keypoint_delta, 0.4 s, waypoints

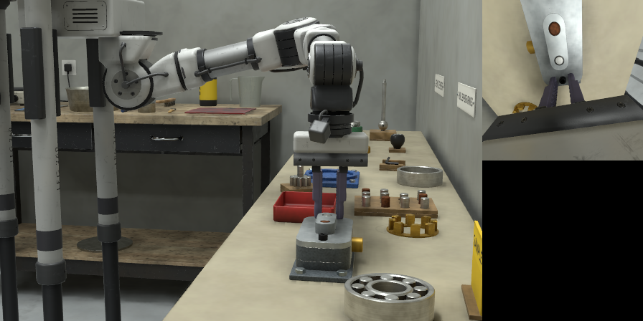R 136 245 1062, 0 100 0, -100 0 9, 22. Base. Camera 1167, 0 16 99, 100 0 0

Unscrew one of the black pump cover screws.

R500502500479501503522501499 B500500500
